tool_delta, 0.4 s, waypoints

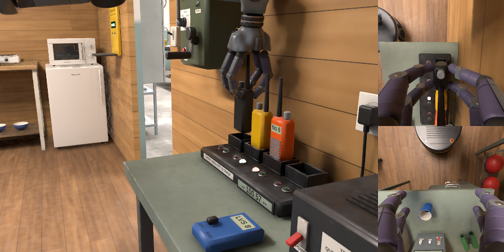R -585 82 454, 0 100 0, 93 0 37, 151, tips 22 -87 176, 22 87 176, -22 87 176, -22 -87 176. L 153 160 1002, -7 99 15, 94 1 35, 29, tips 22 24 175, 22 -25 175, -22 -24 175, -22 25 175. Camera 364, 0 25 97, 100 1 0

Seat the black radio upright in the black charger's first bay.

R500499500 L500500504500500500485t500476490i500534485m500534484r500467486
